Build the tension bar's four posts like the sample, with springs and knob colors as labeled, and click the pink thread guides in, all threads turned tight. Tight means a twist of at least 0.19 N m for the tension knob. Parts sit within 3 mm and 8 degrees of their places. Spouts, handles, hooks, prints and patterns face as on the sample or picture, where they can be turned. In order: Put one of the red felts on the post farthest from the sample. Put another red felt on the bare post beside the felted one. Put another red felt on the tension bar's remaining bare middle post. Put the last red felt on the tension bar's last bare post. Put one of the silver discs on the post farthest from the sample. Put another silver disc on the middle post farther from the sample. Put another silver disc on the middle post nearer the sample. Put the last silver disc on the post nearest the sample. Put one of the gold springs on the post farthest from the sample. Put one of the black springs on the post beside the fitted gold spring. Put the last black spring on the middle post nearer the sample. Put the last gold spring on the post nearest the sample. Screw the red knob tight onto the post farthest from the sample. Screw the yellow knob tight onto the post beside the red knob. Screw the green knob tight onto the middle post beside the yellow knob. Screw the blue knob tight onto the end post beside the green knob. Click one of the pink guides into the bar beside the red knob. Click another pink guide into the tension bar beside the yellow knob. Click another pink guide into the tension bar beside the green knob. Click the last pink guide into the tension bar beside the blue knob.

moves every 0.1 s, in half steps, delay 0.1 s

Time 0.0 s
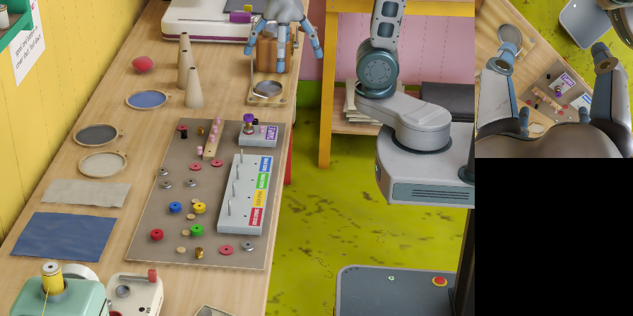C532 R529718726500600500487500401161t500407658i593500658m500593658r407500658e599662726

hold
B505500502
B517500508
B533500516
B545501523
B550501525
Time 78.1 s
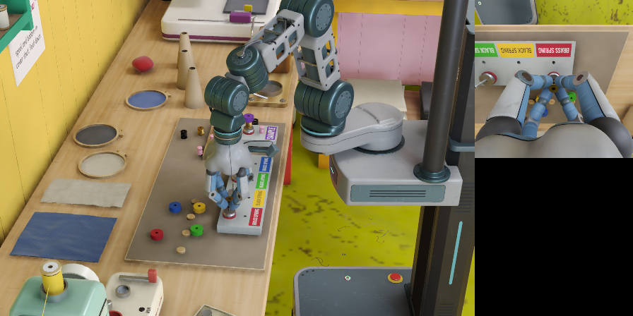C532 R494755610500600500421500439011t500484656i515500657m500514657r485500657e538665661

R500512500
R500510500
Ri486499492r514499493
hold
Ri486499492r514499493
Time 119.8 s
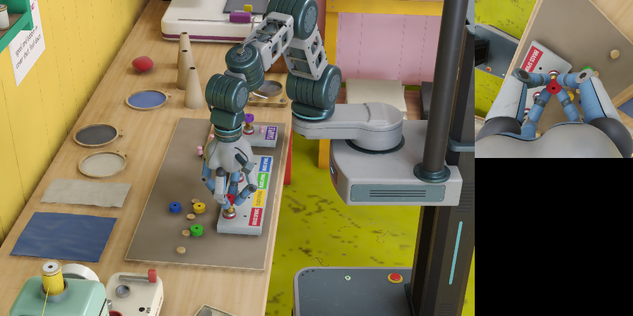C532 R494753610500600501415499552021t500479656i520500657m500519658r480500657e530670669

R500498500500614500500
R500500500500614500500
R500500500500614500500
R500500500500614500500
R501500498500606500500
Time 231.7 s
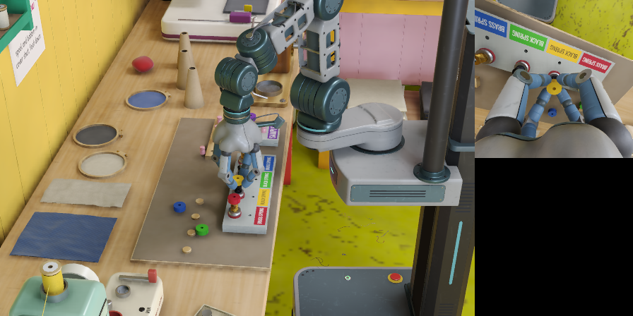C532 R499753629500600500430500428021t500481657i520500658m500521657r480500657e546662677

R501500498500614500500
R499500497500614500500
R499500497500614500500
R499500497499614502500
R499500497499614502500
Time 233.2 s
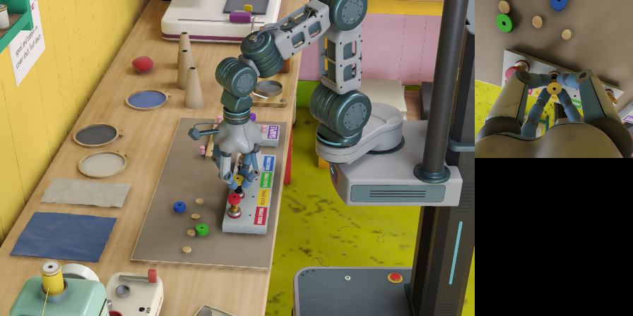C532 R498753628500600500565500576021t500481657i520500658m500521657r480500657e556662663

hold
hold
R500500500500500500500t500507497i488499494m500490495r511499495
R500500500500498500500t500502499i496500498m500497498r504500498
R500500500500478500500t500499500i501500500m500501500r499500500
R500500500500450500500t500497500i503500500m500503500r497500500
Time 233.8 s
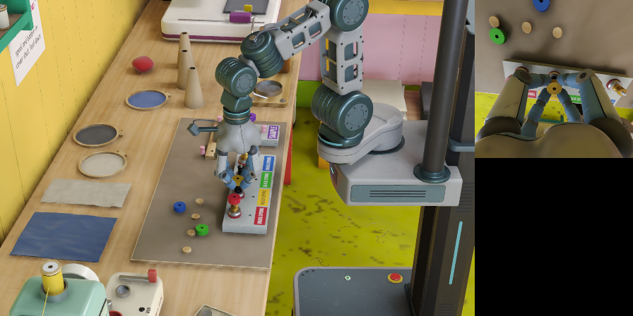C532 R498753628500600500567500574023t500480657i521500658m500522657r480500657e556662663

R500500500500420500500t500495500i505500500m500505500r495500500
R500500500500398500500t500491500i508500500m500509500r491500500
R499500502500388500500t500493500m500507500r493500500
R499500502500386500500i504500500m500503501
R500498500500386500500
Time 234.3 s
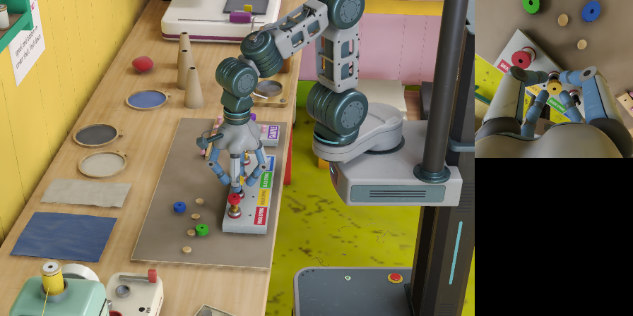C532 R498753628500600500491500600040t500471657i529500658m500530657r471500658e554662667

R500498500498386499500m500499500
R500500500499386497500
R500500500501386498500i499500500
R500500500500386500500
R500500500500386500500
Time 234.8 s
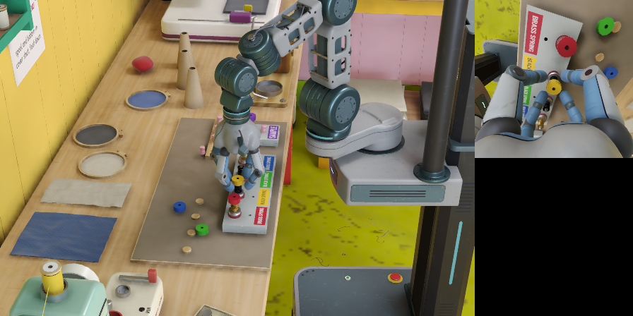C532 R499753628500600500409500542040t500470657i530500658m500529657r470500658e550662672

R499500502500386500500
R500500500500386500500
R500500500500386500500
R500500500500386500500
R500500500500386500500
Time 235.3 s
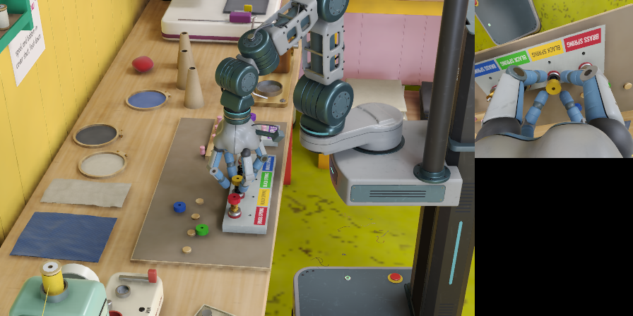C532 R498753628499600500418500443040t500470657i529500658m500529657r470500658e546662676

R500500500500386500500
R500500500501386498500
R500500500501386498500
R500500500500386500500
R500498500500386500500
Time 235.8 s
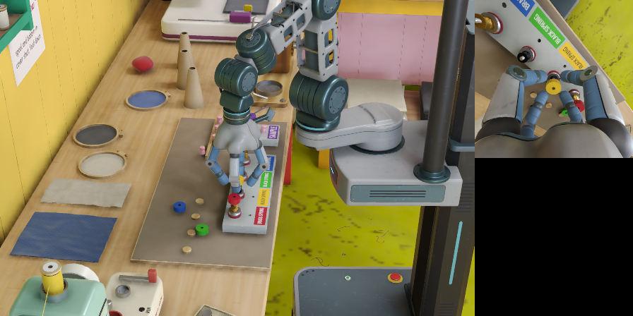C532 R498753628500600500509500400040t500470657i529500658m500529657r470500658e543662679

R500500500500386500500
R500500500500386500500
R500500500500386500500
R501500503500386500500t500504500i494500500m500496500r505500500
R501500503500386500500
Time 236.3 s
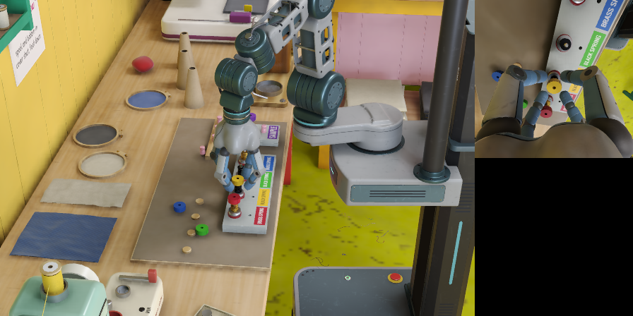C532 R499753628500600500590500457040t500471657i529500658m500529657r470500658e540663682

R500498500498386499500t500504500i494500500m500496500r505500500
R500500500500386500500t500505500i494500500m500496500r505500500
R500500500500394500500i494500500m500496500r505500500
R500500500500432500500t500505500i494500499m500496500r505500500
R500500500500478500500t500505500i499500499m500496500r505500500
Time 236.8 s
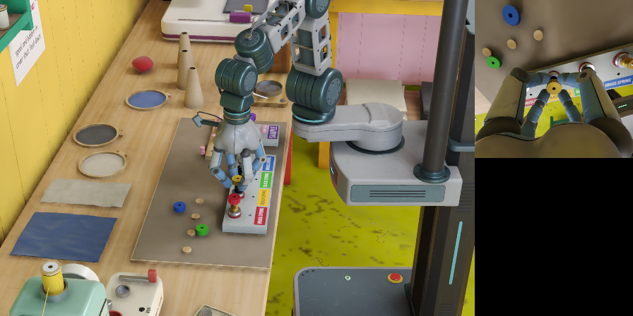C532 R499753628500600500586500552027t500477657i522500659m500523657r478500658e539663683

R501500498500520500500t500499500m500496500r501500500
R500500500500548500500t500503499i493500497m500497499r505500498
R500500500500578500500t500509495i482500492m500488494r514500493
R500500500500602500500t500515493i474500487m500480489r522500488
R500500500500612500500t500516492i473500485m500477487r525500486
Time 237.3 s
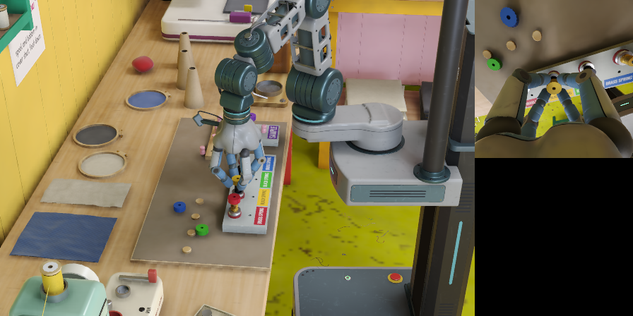C532 R499753628500600500599500516022t500480657i520500658m500520657r480500658e539663682

R500498500500614500500
R500498500500616500500
R501498498500616500500
R501498498500614500500i474500486
R501498498500614500500
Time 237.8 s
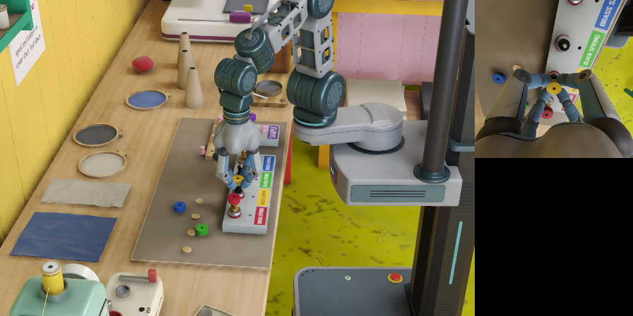C532 R498753628500600500563500423021t500480657i520500658m500520657r481500657e541663681

R501498498500614500500
R501500498500614500500
R501500498500614500500
R501498498500614500500
R501498498500614500500
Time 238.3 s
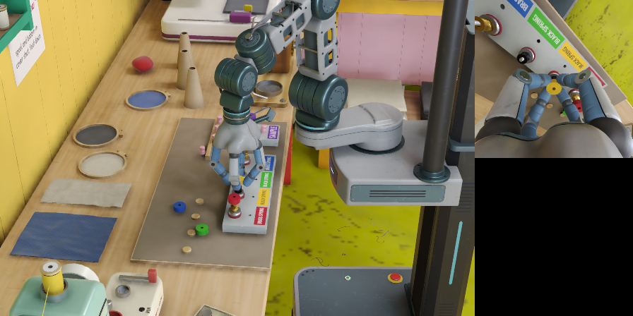C532 R498753629500600500465500406021t500480657i520500658m500520657r481500657e544662678

R501500498500614500500
R501500498500614500500
R501498498500614500500
R501500498500614500500
R501500498500614500500
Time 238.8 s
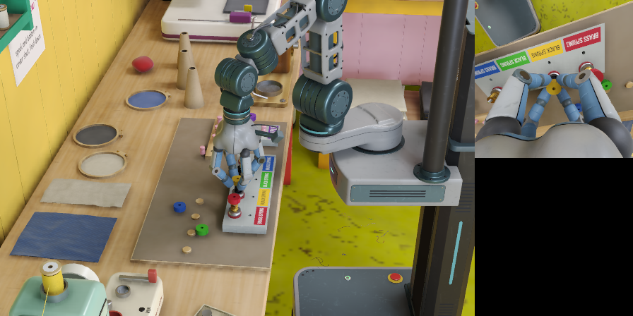C532 R499753629500600500401500483021t500480657i520500658m500520657r480500657e548662674

R501498498500614500500
R501500498500614500500
R501500498500614500500
R501500498500614500500
R501500498500614500500
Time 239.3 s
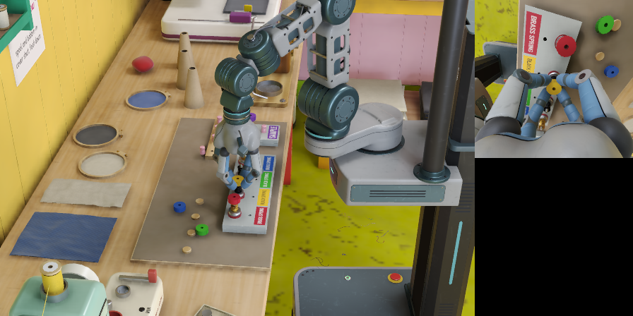C532 R499753629500600500436500577021t500480657i520500658m500520657r480500657e552662670

R501500498500614500500
R501500498502614501500
R501500498502614501500
R500500500500616500500
R500500500500608500500
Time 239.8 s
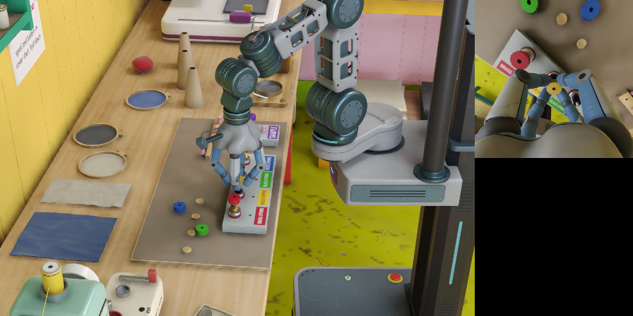C532 R499753628500600500534500594020t500480657i520500658m500520657r481500657e555662665

R500500500500568500500
R501500498500526500500
R500500500500506500500
hold
hold
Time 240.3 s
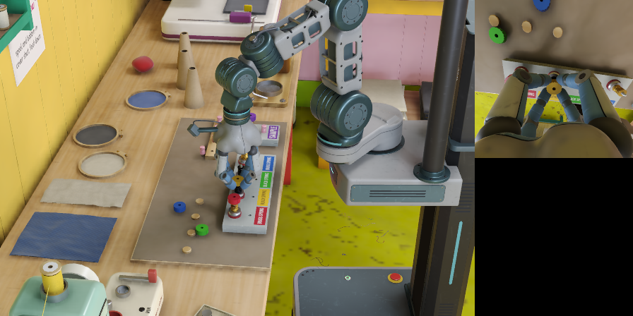C532 R499753628500600500568500573021t500480657i520500658m500520657r481500657e556662663

R500500500500502500500t500507497i487500494m501488494r513500494
R500500500500504500500t500501500i501500500m500501500r501500500
R500498500t500498500i502500500m500502500r498500500
R500496500500496500500t500496500i504500500m500504500r496500500
R500490500500472500500t500492499i508500499m500506499r492500499
R500480500500446500500t500493500m500507500
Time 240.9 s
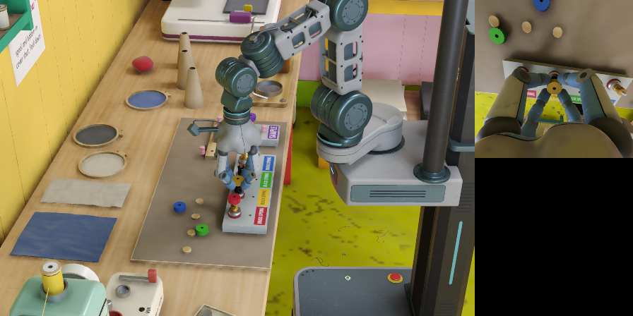C532 R499753628500600500566500575028t500477657i524500658m500524657r477500658e556662664

R499472497500420500500t500496500i504500499m500504500
R494466492500402500500t500500501i499500500m500500501r499500500
R484472478500394500500i498500500
R475480465501394498500
R469490457501392498500r501500500
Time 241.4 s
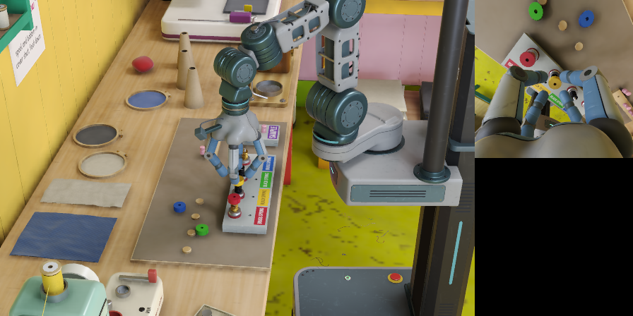C532 R496746625500600500491500600036t500472658i527500658m500527658r472500657e552662665

R469494457500392500500
R469496457498392499500
R469498457498392499500
R467500456498392499500
R467502456500394500500
